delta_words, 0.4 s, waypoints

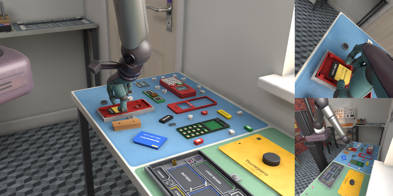R -90 434 880, 0 100 0, -43 0 90, 24, tips 17 20 107, 17 73 108, 6 45 63, -10 43 56, -22 42 51. Base. Camera 450, 0 41 91, 100 0 0

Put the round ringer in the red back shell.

R left 6 up 41 away 10 ccw 11 close 7t500505500i500495499m500499511r500497510l501497509 B500500500
